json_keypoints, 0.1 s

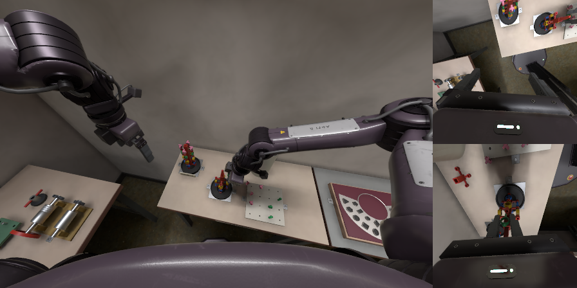R 415 -65 169, 18 22 -96, -96 25 -13, 21. L 394 241 404, 0 0 -100, -50 -87 0, 110. Base. Camera 131 -1 756, 62 -1 -78, -2 -100 0
{"right": {"points": [392.5, -90.8, 284.3, 434.3, -70.2, 171.8, 394.9, -59.9, 166.5]}, "left": {"points": [394.0, 240.7, 524.3, 361.3, 184.8, 404.1, 426.2, 297.4, 404.4]}, "base": [0.0, 0.0, 0.000]}

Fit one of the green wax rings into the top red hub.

{"right": {"points": [391.5, -91.3, 276.7, 433.1, -70.6, 164.2, 394.1, -60.4, 159.0]}, "left": {"points": [393.9, 240.7, 524.3, 361.3, 184.9, 404.1, 426.2, 297.5, 404.5]}, "base": [0.1, 0.0, 0.000]}
